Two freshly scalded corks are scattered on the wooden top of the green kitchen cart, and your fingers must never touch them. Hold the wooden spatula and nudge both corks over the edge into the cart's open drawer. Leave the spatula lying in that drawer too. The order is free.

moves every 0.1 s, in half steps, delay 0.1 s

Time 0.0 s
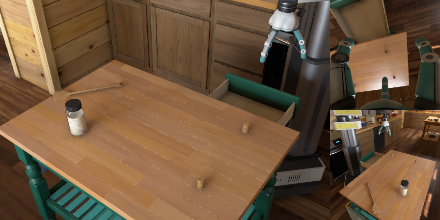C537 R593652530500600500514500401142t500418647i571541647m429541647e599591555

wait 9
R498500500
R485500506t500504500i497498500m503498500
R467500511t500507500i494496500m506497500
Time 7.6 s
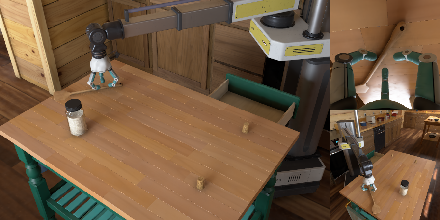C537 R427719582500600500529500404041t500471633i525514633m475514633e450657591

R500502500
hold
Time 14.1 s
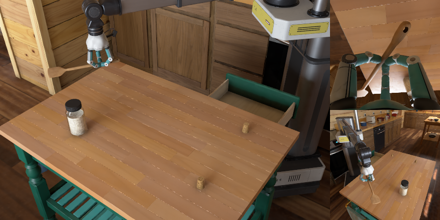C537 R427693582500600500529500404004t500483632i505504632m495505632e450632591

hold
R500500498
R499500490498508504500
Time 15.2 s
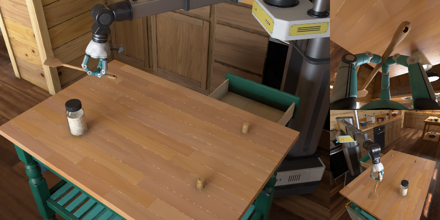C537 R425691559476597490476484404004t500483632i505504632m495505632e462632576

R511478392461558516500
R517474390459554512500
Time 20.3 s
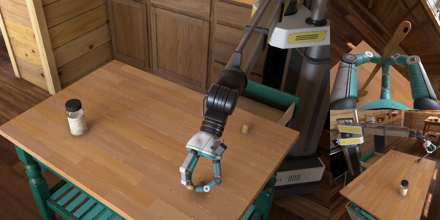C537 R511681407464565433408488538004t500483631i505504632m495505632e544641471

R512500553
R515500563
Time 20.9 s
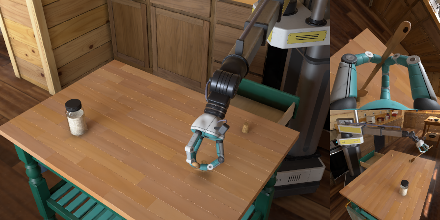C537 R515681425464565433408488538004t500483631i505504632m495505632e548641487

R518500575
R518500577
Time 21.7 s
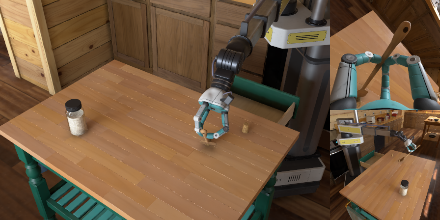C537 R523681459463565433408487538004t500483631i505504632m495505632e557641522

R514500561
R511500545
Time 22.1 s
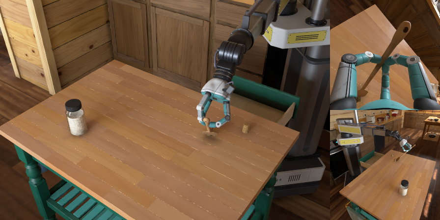C537 R525681468463565433408487538004t500483631i505504632m495505632e560641531

hold
hold
R499500514500502498500
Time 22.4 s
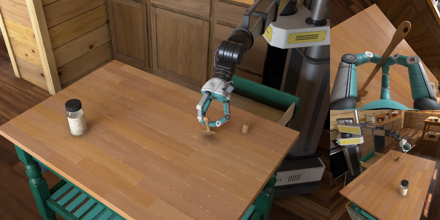C537 R525681468463565434408487538004t500483631i505504632m495505632e560641532

R501500530500506498500
R503500552500506500500
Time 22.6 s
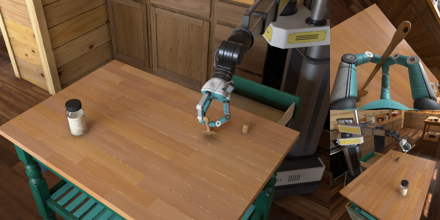C537 R525681469463565434409487538004t500483631i505504632m495505632e560641532

R509500565500506500500
R512500575
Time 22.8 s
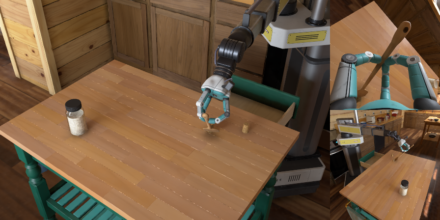C537 R525681474462565434409488541004t500483631i505504632m495505632e561641537

R516500575
R516500573
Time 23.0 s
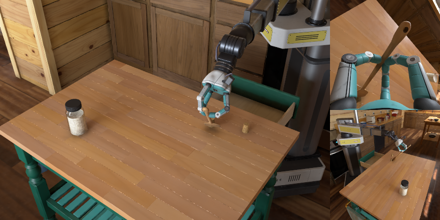C537 R527681482461565435410488542004t500483631i505504632m495505632e563641544

R516500573
R518500573
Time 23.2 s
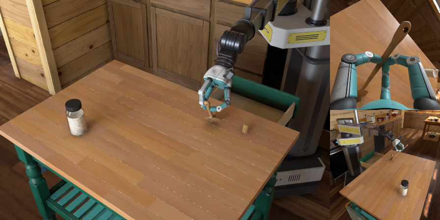C537 R528681490461565435410488542004t500483631i505504632m495505632e565641552

R518500573
R516500573
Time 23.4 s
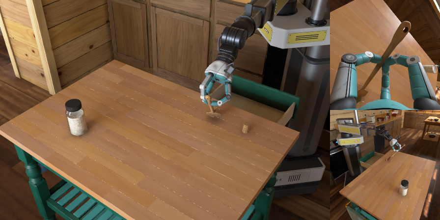C537 R530681497461565435410488542004t500483631i505504632m495505632e567641559

R515500571
R517500565
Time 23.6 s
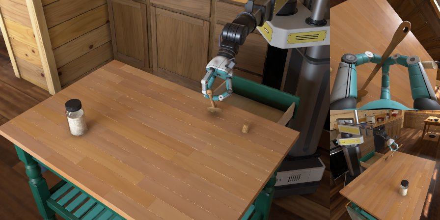C537 R532681505461565435410488542004t500483631i505504632m495505632e569641567

R516500559
R513500549502498500500
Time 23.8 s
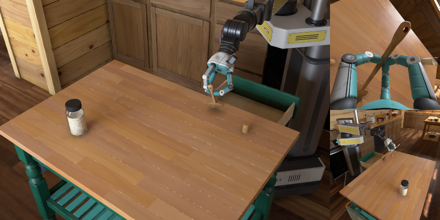C537 R534681512461565435410488542004t500483631i505504632m495505632e571641573

R512500539502496500500
R513502531500494500500
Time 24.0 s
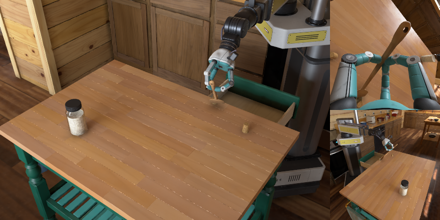C537 R535681517461565435410488542004t500483631i505504632m495505632e573641579

R515502529500494500500
R511500525
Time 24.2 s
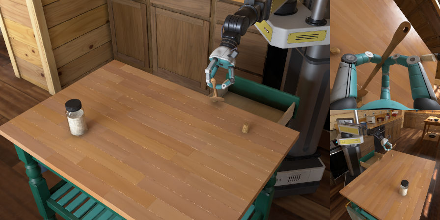C537 R536681521462565434409488540004t500483631i505504632m495505632e574641582

R506498519
hold
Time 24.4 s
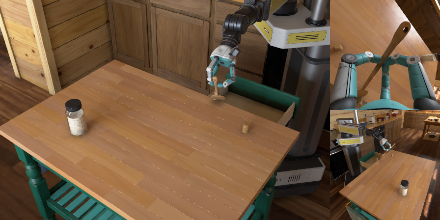C537 R538681523463565434409487538004t500483631i505504632m495505632e575641585

hold
R500502500
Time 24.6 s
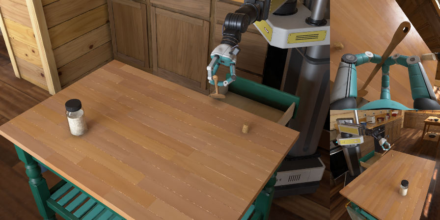C537 R538681525463565434409487538004t500483631i505504632m495505632e575641586

hold
hold
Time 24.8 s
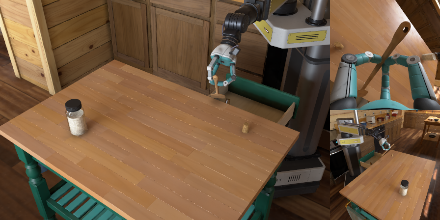C537 R538681525463565434409487538004t500483631i505504632m495505632e575641586

R500500500
hold
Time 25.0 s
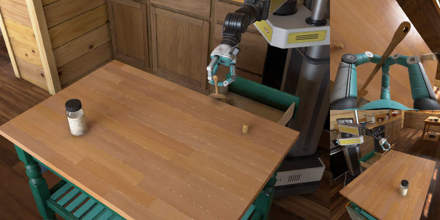C537 R538681525463565434409487538004t500483631i505504632m495505632e575641586

hold
hold
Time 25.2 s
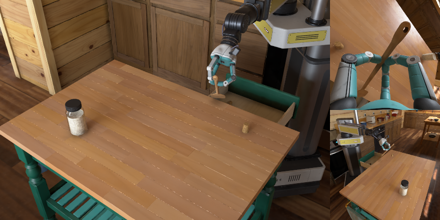C537 R538681525463565434409487538004t500483631i505504632m495505632e575641586

hold
hold
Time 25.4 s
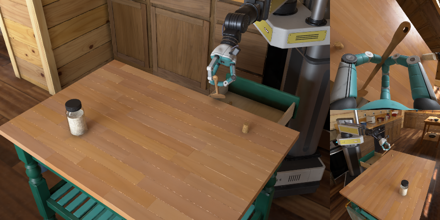C537 R538681525463565434409487538004t500483631i505504632m495505632e575641586

R506492495494498501500
R513484487488498503500
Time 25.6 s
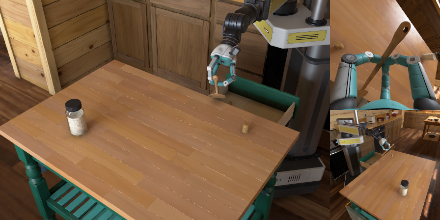C537 R538681525463565434408488538004t500483631i505504632m495505632e575641586

R523472471482494504500
R531462453476488504500
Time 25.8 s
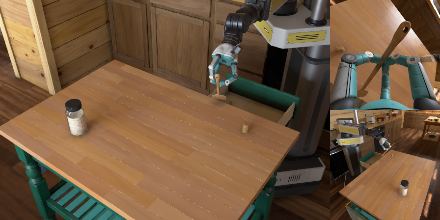C537 R540679523463561430408488538004t500483631i505504632m495505632e576641587

R533458434476480504500
R534460420478474504500
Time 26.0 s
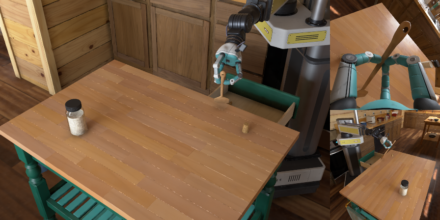C537 R543675517466554423407490534004t500483631i505504632m495505632e578641586

R531470412484472504500
R529480409490470501500
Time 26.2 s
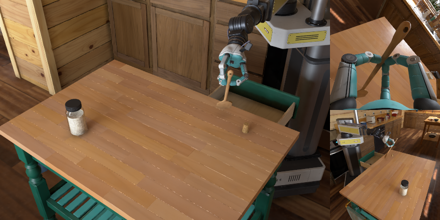C537 R547671508473548416404491526004t500483631i505504632m495505632e578641582

R528490405496470500500
R530500404500472500500
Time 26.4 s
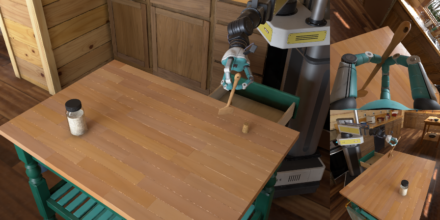C537 R550669498482545413402491516004t500483631i505504632m495505632e575641575

R535508408506474501500
R541516411510476503500
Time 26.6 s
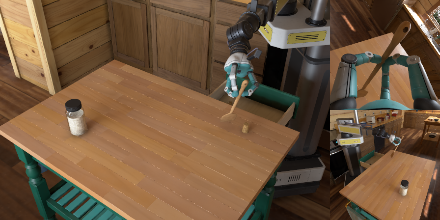C537 R554670488490546412401490506004t500483631i505504632m495505632e573641566

R546524419515480505500
R552528424519484504500
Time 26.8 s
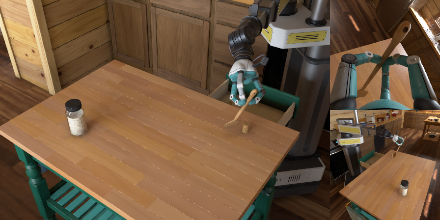C537 R560673477498551414401488496004t500483631i505505632m495505632e573641552

R558532436521490504500
R561532445521496506500
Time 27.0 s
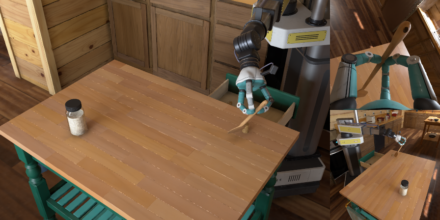C537 R564675471500555417401487492004t500483631i505505632m495505632e574641547

R562532461519498506500
R558528474517500504500
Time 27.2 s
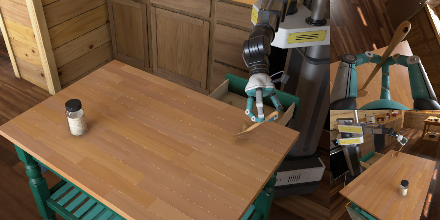C537 R571679466499561421402486490004t500483631i505505632m495505632e579641539

R545522485512500503500
R529514493508500503500
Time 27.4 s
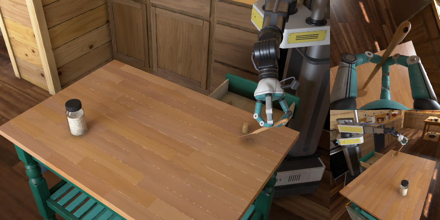C537 R577682463499566425402485489004t500483631i505505632m495505632e585641535

R514508499
hold
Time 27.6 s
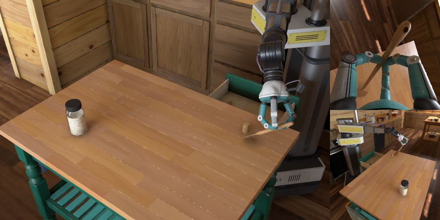C537 R579683463498567426402484488004t500483631i505505632m495505632e588641533

hold
hold
R499500508
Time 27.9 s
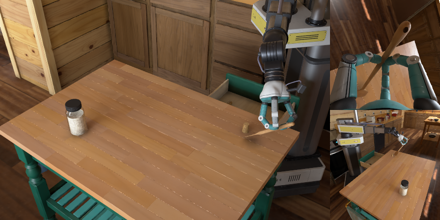C537 R579683463498568426402484488004t500483631i505505632m495505632e588641532

R498500516
R495500527500500502500
